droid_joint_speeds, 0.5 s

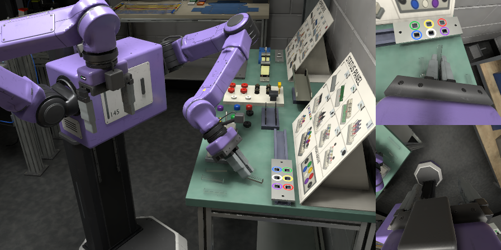R joints 170 48 43 106 1 -124 83, 391 -251 281, 0 0 -100, 0 -100 0, 94. L joints 117 21 60 113 -95 -86 -44, 542 55 30, 69 12 -71, 17 -98 0, 10. Torso joints 654. Camera 1029 -677 672, -60 63 -49, 74 67 -4

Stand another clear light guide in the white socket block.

[0.00, 0.01, 0.00, 0.01, -0.01, 0.01, 0.00, 0.00, 0.20, 0.42, 0.24, -0.33, 1.26, -0.29, -0.83, 1.00, 0.002]
